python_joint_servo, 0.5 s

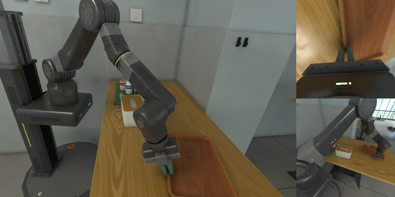R joints 35 60 62 17 42 -135, 610 -405 21, 35 0 -94, 94 -2 35, 9. Torso joints 396. Base. Camera 522 -778 469, 1 90 -44, 100 2 6
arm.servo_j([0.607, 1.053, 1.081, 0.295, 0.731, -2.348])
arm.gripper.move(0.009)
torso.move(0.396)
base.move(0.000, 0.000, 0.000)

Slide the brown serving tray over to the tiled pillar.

arm.servo_j([0.602, 1.049, 1.087, 0.282, 0.732, -2.334])
arm.gripper.move(0.000)
